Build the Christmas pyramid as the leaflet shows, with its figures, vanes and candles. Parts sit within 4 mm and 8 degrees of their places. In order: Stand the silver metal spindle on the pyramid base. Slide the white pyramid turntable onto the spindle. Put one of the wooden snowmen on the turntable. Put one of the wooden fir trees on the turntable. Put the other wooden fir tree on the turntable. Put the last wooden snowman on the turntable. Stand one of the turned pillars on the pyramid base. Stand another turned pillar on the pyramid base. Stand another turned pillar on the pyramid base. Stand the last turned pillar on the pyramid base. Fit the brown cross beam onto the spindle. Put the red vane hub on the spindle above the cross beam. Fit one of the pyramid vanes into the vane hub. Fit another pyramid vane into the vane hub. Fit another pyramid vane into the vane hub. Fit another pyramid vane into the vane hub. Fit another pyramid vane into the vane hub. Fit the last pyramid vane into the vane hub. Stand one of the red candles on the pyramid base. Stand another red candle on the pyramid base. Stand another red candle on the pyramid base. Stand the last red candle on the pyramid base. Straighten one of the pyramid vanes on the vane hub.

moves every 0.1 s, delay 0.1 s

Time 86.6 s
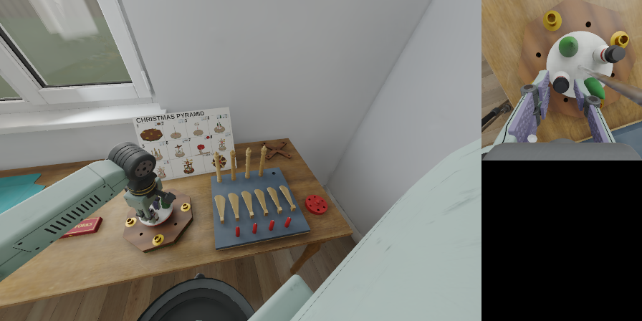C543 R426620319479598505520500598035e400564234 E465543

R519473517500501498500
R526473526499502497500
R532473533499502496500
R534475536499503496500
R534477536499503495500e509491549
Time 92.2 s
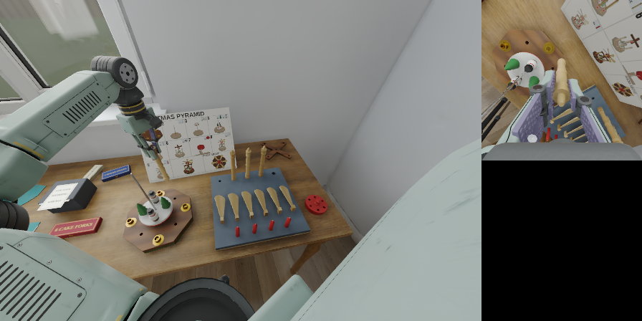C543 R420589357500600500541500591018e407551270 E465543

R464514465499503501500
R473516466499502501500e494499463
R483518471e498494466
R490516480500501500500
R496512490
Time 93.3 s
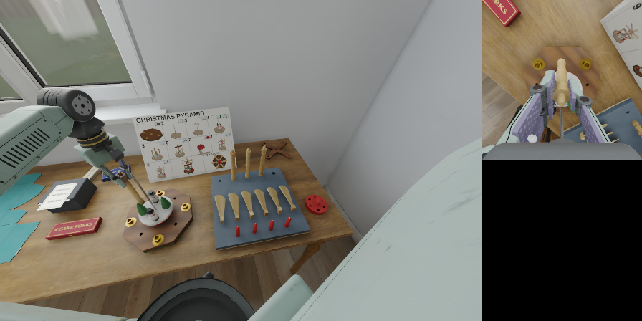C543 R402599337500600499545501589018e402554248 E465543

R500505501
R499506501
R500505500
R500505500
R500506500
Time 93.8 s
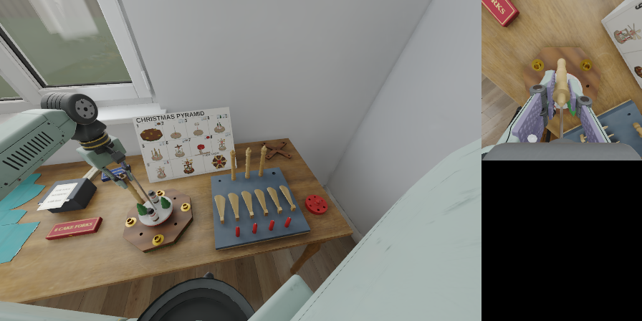C543 R402602337500600499545501589018e402555248 E465543

R500506500
R500505500
R500505500
R500506500
hold
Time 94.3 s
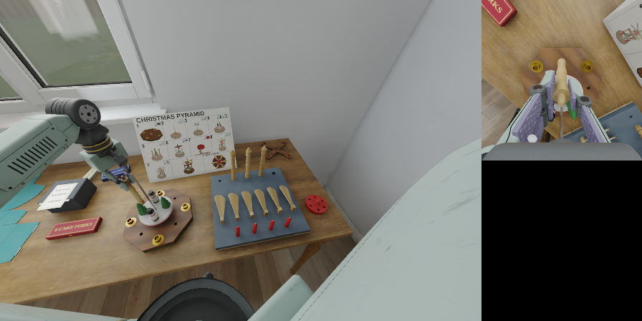C543 R402605337500600499545501589018e401556248 E465543

hold
R500500500
hold
R500500500500500500513
hold
hold
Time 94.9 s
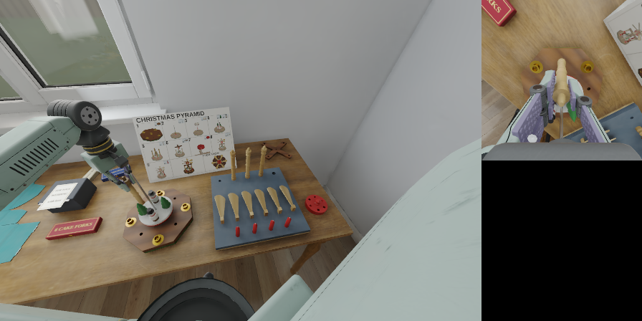C543 R402606337500600499545501589020e401557248 E465543

hold
hold
R500495500
R500488500
R500482500
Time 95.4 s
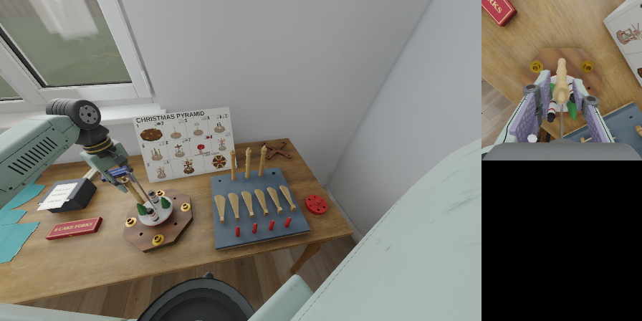C543 R402604337500600499545501589032e401557248 E465543

R501477501
R506476503
R514476505
R527477510
R539480514500499500504
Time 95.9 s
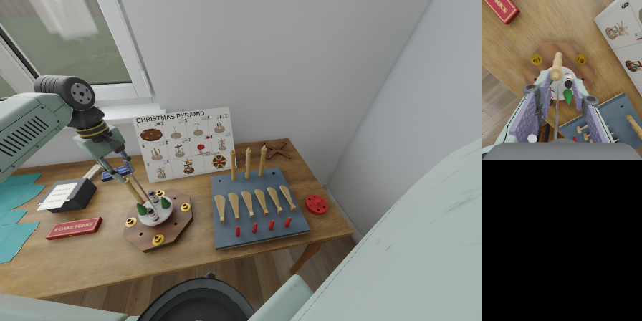C543 R406592339500600500545501589032e403551250 E465543

R547484517
R551487518500499499500
R550490518500498499500
R552492519500497500500
R551494520500497500500
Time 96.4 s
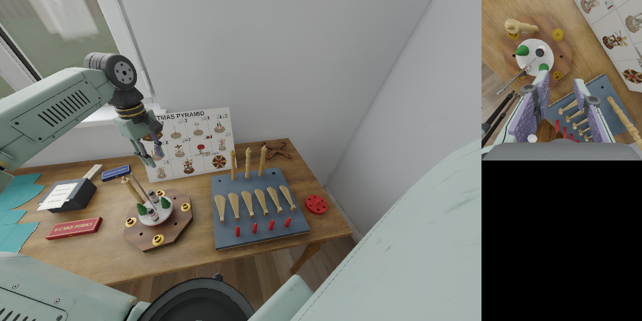C543 R432584348500600500543500590036e407544262 E465543

R551497520501497499500e515488529
R550500520501497499500e516489530
R551501520500497500500e514502537
R550504521500497500500e514510540
R550506522500497499500
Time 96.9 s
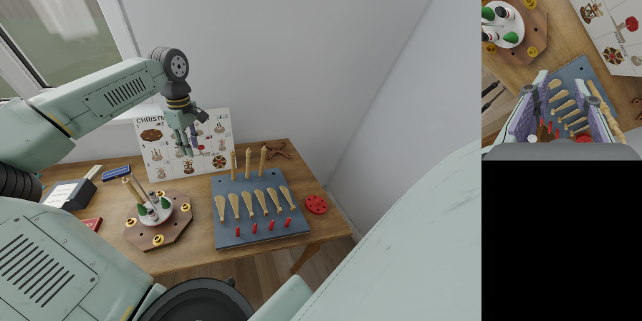C543 R459584359500600500537500593036e415540279 E465543

R548507521501497499500
R549508522501498500500
R544510520500498500500
R538510517
R526510512
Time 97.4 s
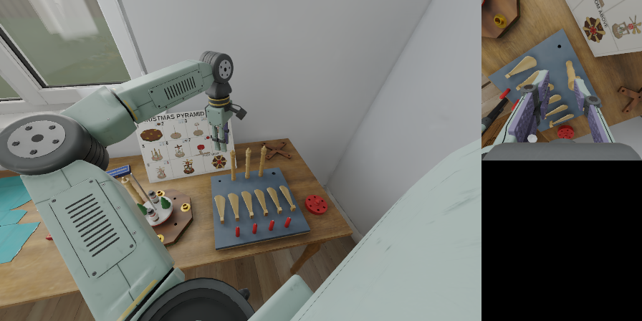C543 R484588370500600499533501594036e428541299 E465543

R515509507
R506506503
hold
R500500500501500500500
R500500500
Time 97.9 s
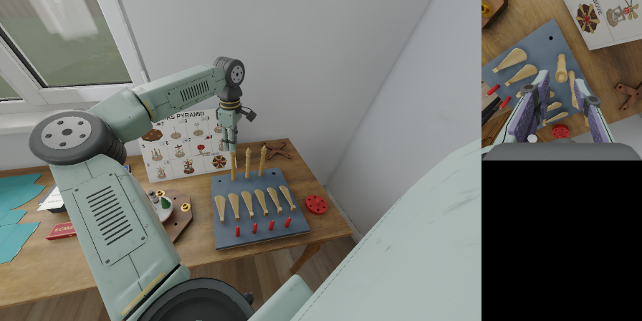C543 R490592373500600500533500594036e432543305 E465543

hold
R499505500
R499513500
R499520501
R500523501
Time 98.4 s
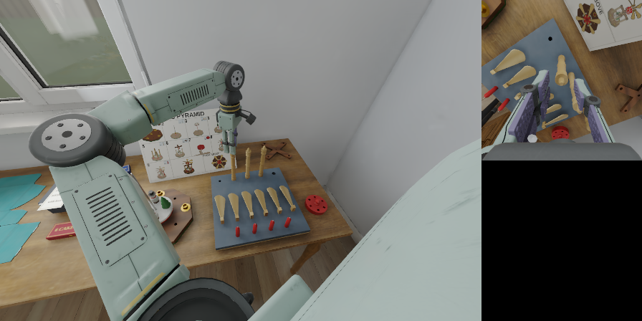C543 R490595373500600501533499594036e431544305 E465543

R500523500
R500521500
R500515500
R500509499
R500505500
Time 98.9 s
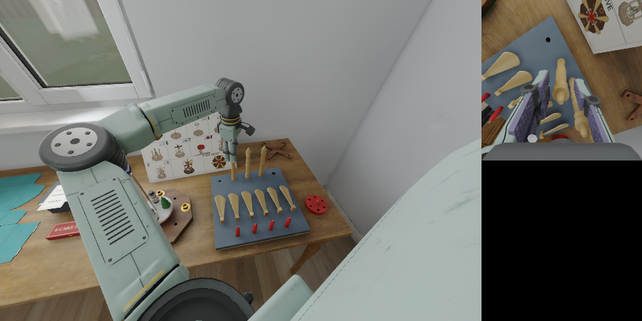C543 R490605373500600500533500594036e430548306 E465543

hold
hold
hold
R500499500500500500477
hold
hold
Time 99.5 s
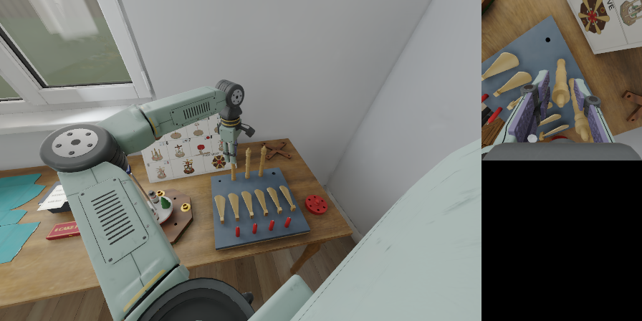C543 R490606373500600501533499594034e429549306 E465543

hold
hold
hold
hold
R500500500500500500490
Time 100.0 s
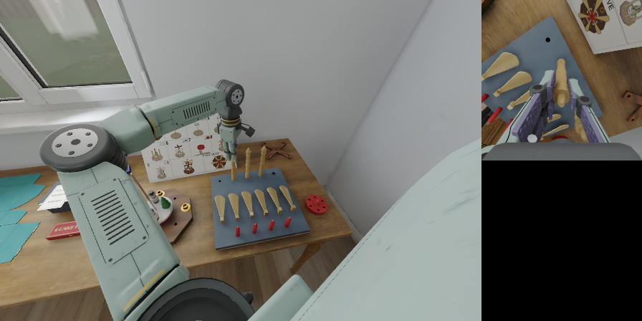C543 R490606373500600501533499594019e430549306 E465543

R500498500
R500492500
R500486500
R499480499
R496476497
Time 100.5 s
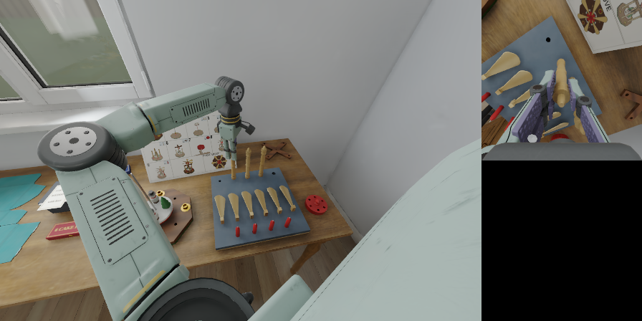C543 R490603373500600501533499594018e430548305 E465543

R487473491
R476473483
R467478473499500500500
R463483465499501500500
R464487459
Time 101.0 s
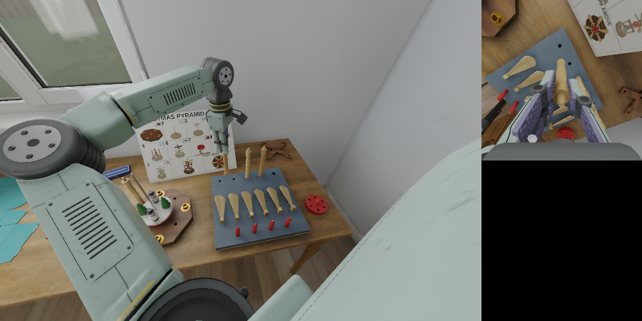C543 R481590366500600501533499594018e424542296 E465543

R466490456499502500500
R468491454499503500500
R469492452499503500500
R471494452498503500500e482503450
R470495452498503500500
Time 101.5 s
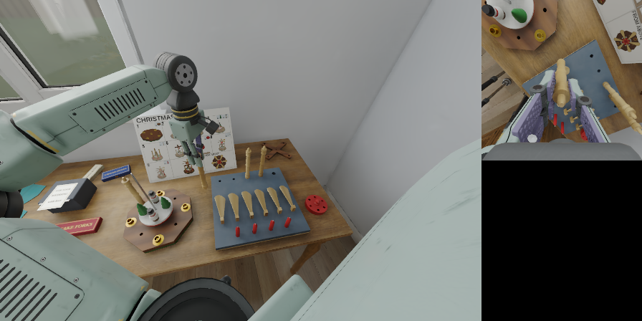C543 R463584343500600501537499593018e410542271 E465543

R469496452499503500500
R467497454499503500500
R464500456499503500500e494513447
R461504461498503500500e501504444
R457509468e507497444
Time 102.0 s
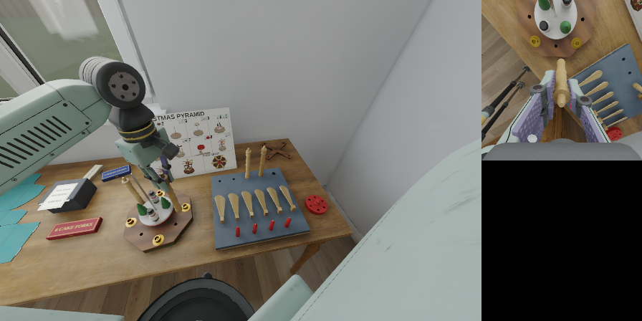C543 R446582318500600500542500591018e404548242 E465543

R452514476499502500500e507502454
R450520488e502512470
R452524498e501509483
R458526505e501503492
R467524507e499504499
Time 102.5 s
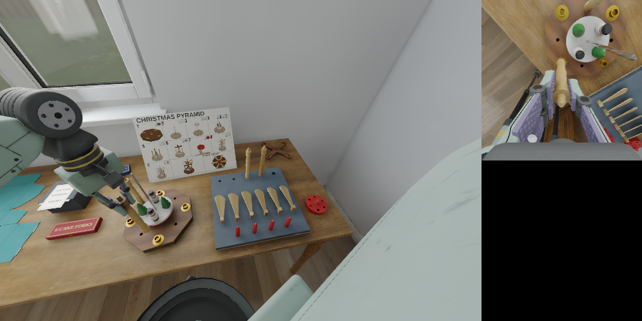C543 R421591307501600499544501590018e406551221 E465543

R480518507
R490513505
R497506503
hold
hold
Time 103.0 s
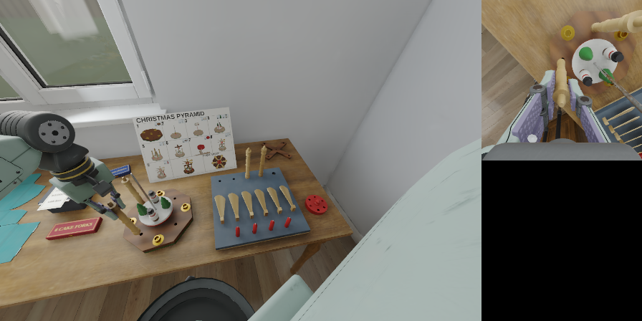C543 R411599309500600499544501590018e405553221 E465543

hold
R500501500
R500503500501500500500
R500505501
R500505501501500500500
R500506501
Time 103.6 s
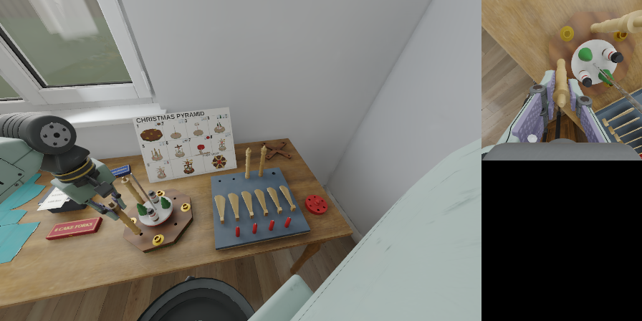C543 R411600310500600500544500590018e405554221 E465543

R500506500
R500506500
R500505500
R500505500
R500506500
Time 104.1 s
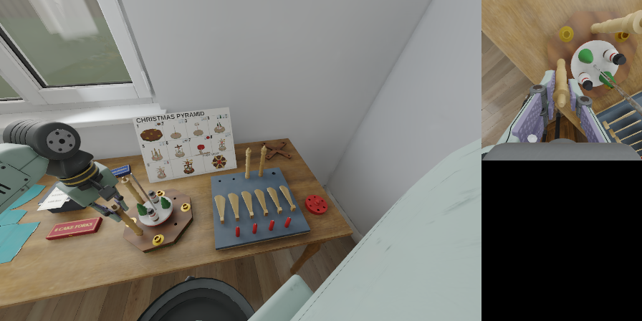C543 R411603310500600500544500590018e405556221 E465543

R500506500
R500505500
hold
hold
R500500500500500500513
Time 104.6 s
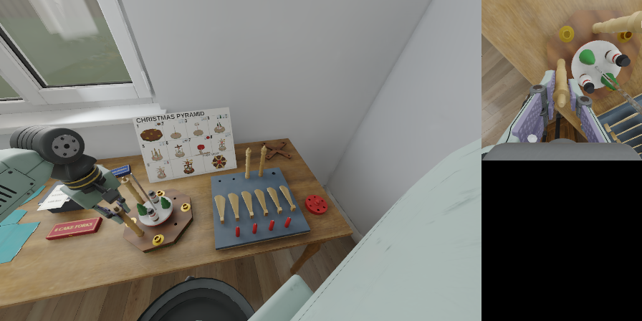C543 R411606310500600500544500590018e405557220 E465543

hold
hold
hold
hold
R500495500
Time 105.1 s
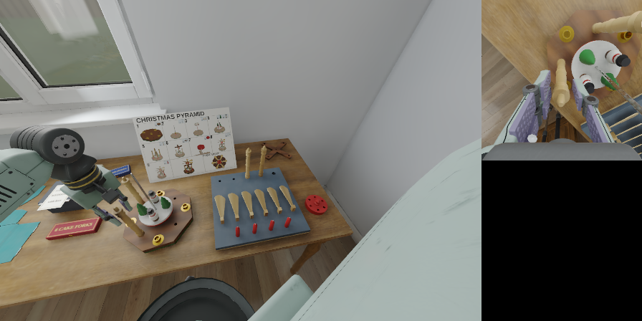C543 R411606310500600500544500590032e405557220 E465543

R500488500
R500481500
R500477500
R505475503
R513474507
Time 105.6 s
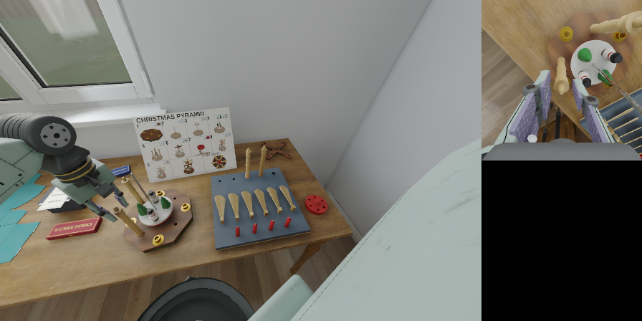C543 R411599310500600500544500590032e405554221 E465543

R525474513
R536476520500500500504
R542479524e504477529
R545481525e506476532
R545484525500499500500
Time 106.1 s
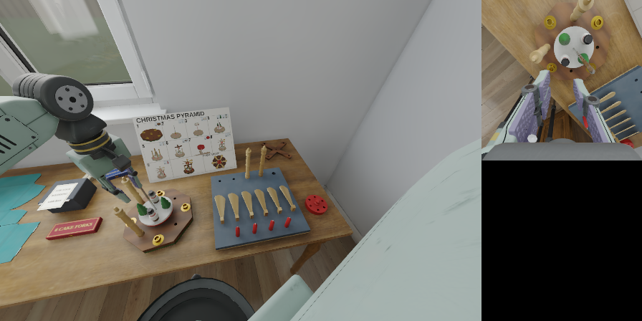C543 R425586318500600500545500590036e407544231 E465543

R545487525500498500500e502491541
R546490526500496499500e501497544
R546492527500496499500e505496545
R546496528500496500500e507500549
R545500529501496500500e508504551
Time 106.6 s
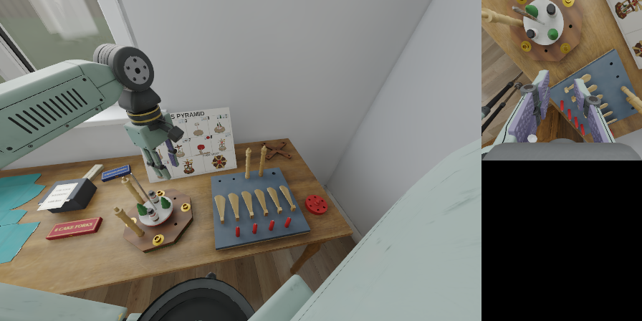C543 R450579332500600500540500592036e409537254 E465543

R544504531501496499500e510509553
R543507533500496499500e515505551
R542509534500497500500
R542509534
R542510534e524510547
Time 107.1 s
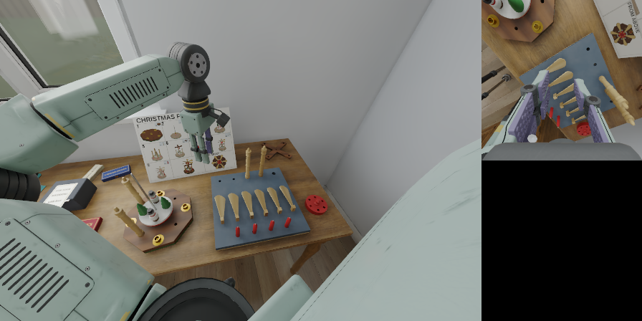C543 R473581349500600499534501594036e417539281 E465543

R539511534e525516546
R540512535e529512543
R540511534
R536511531
R530511526
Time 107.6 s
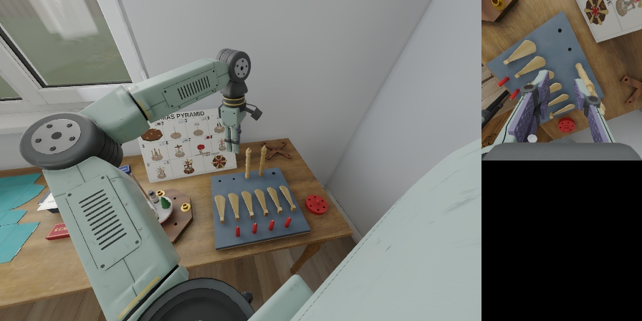C543 R496587367500600499534501594036e433543305 E465543

R521510519
R513508512
R505505506
hold
hold
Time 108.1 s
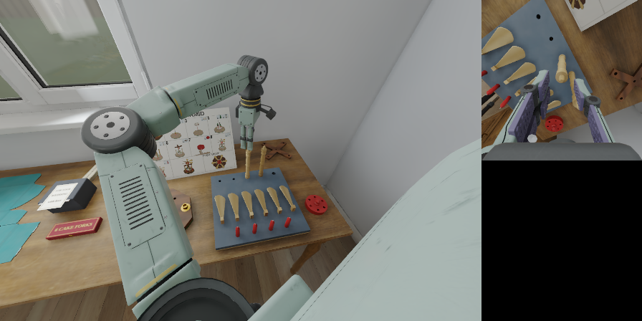C543 R506591376500600500534500594036e442545314 E465543

R499507499
R499515499
R499522500
R500524500
R500522500
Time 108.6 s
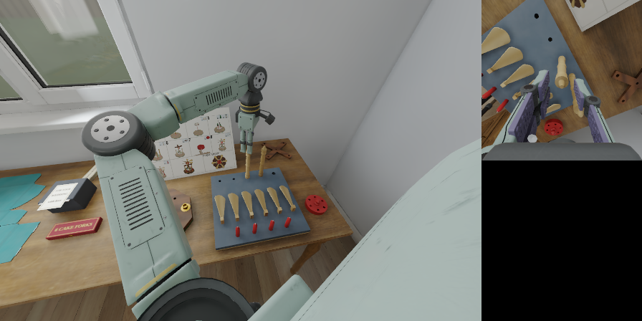C543 R506597376500600500534500594036e441548314 E465543

R500518500
R500513500
R500508500
R500503500
hold
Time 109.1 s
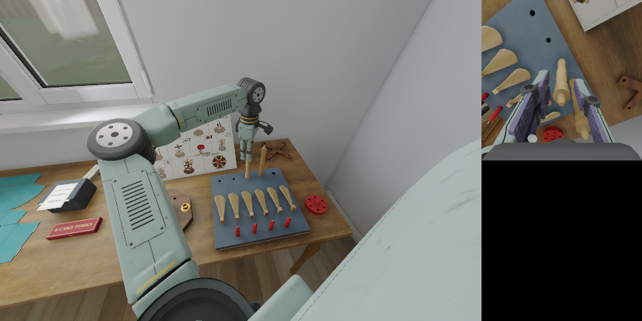C543 R506606376500600500534500594036e439552315 E465543

hold
hold
R500500500500500499477
hold
R500500500500500500500
hold
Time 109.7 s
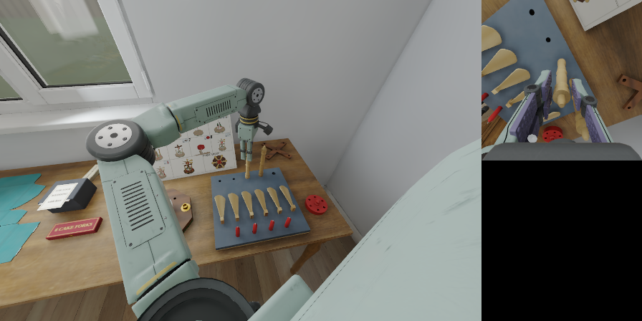C543 R506606376501600500534499594025e439552315 E465543

hold
hold
hold
hold
R500497500500500500490
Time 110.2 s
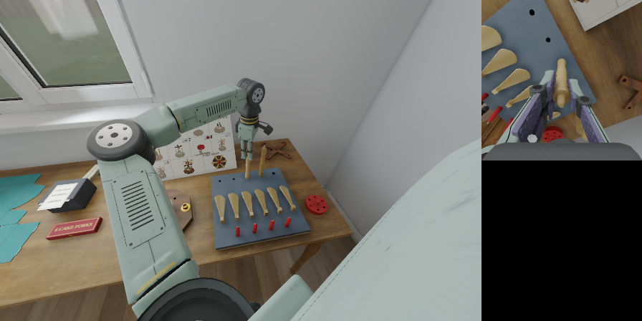C543 R506606376500600500534500594019e439552315 E465543

R500491500
R500485500
R500481500
R494479497
R485477494
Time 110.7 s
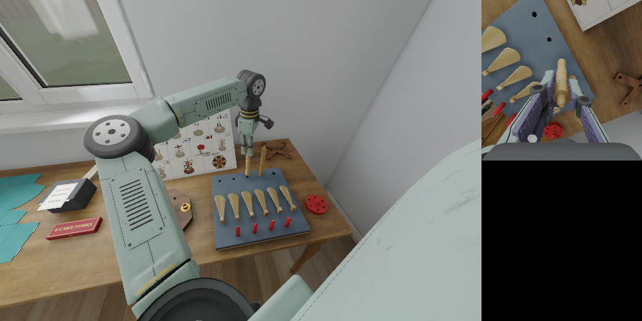C543 R506599376500600500534500594018e440549315 E465543

R472478489
R460483485
R453488482
R452492481
R452496480499502500500
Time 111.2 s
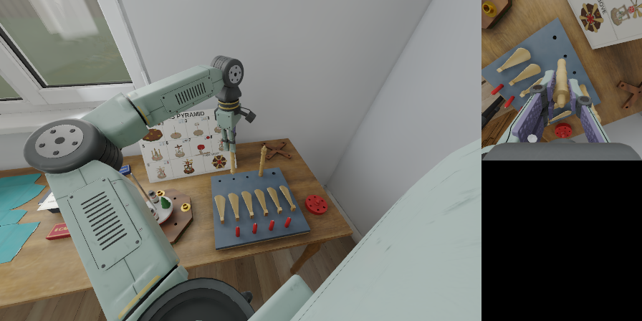C543 R487590369500600501534499594018e429545304 E465543

R452498480499505500500
R451501480499507500500
R451503481499507500500
R450505481499506501500
R452507482
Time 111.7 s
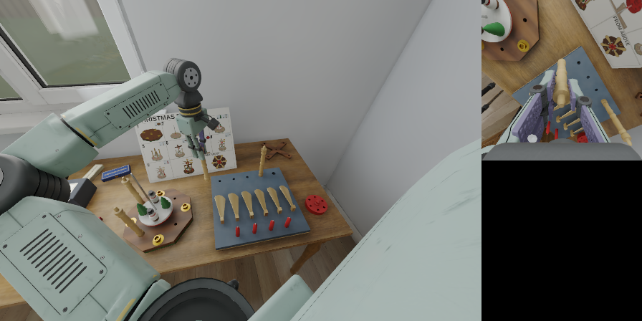C543 R461590358501600500543500590018e414549285 E465543

R452509482
R453511482500500500500
R455512483
R463513486e493498472
R473512491e498489479
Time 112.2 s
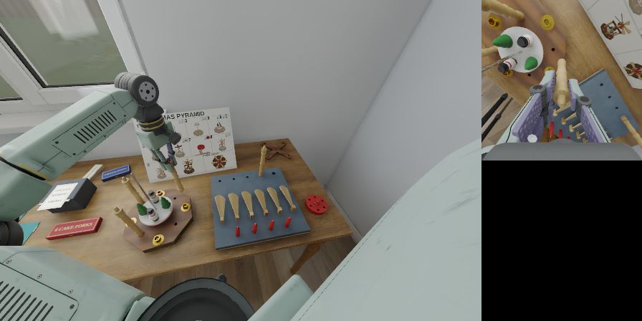C543 R436596348501600500544500590018e405555268 E465543

R484510495
R493507497
hold
R499500500
hold
hold
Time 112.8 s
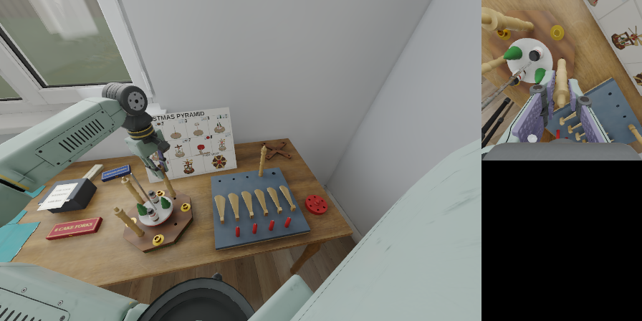C543 R429600346500600500544500590018e404554261 E465543

R500501501
R499503501
R499505501
R499506501
R500506500
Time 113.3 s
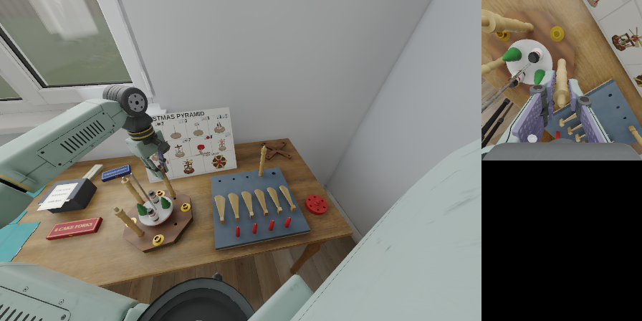C543 R429601347500600499544500590018e404554261 E465543

R500506500
R500505500
R500505500
R500506500
R500506500
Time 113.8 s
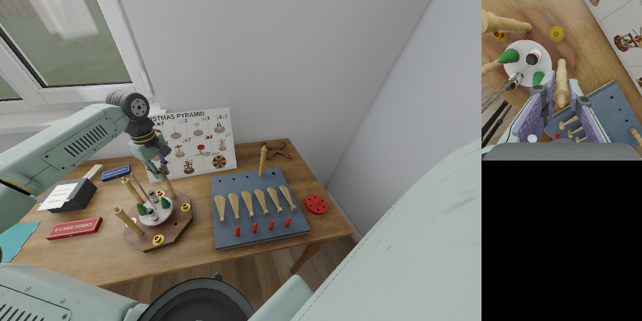C543 R429604347500600499544500590018e403556261 E465543

R500505500
hold
hold
hold
R500500500500500500513
hold
